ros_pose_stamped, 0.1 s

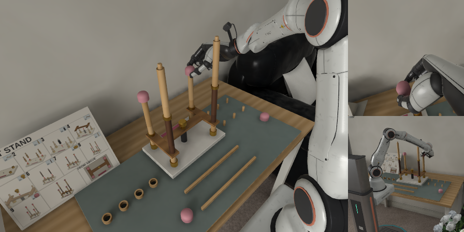R 694 -211 327, 33 71 -63, 90 -44 -3, 21, tips 21 36 176, 22 93 178, 9 64 89, -15 61 79, -31 60 72. Base. Camera 84 351 781, 62 -45 -65, -65 -76 -9
pose: {position: {x: 0.6940, y: -0.2111, z: 0.3273}, orientation: {x: -0.768, y: -0.474, z: -0.359, w: 0.238}}
gripper: {position: 0.0205}
thumb: {thumb_x: 0.0215, thumb_y: 0.0363, thumb_z: 0.1762}
index: {index_x: 0.0217, index_y: 0.0926, index_z: 0.1776}
middle: {middle_x: 0.0094, middle_y: 0.0635, middle_z: 0.0888}
ring: {ring_x: -0.0146, ring_y: 0.0610, ring_z: 0.0794}
little: {little_x: -0.0312, little_y: 0.0597, little_z: 0.0722}
base: {forward: 0.0000, left: 0.0000, turn_left: 0.000}

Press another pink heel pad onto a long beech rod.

pose: {position: {x: 0.6933, y: -0.2114, z: 0.3248}, orientation: {x: -0.768, y: -0.473, z: -0.360, w: 0.238}}
gripper: {position: 0.0055}
thumb: {thumb_x: 0.0224, thumb_y: 0.0525, thumb_z: 0.1725}
index: {index_x: 0.0237, index_y: 0.0779, index_z: 0.1738}
middle: {middle_x: 0.0094, middle_y: 0.0636, middle_z: 0.0887}
ring: {ring_x: -0.0146, ring_y: 0.0607, ring_z: 0.0794}
little: {little_x: -0.0303, little_y: 0.0593, little_z: 0.0726}
base: {forward: 0.0000, left: 0.0001, turn_left: 0.000}
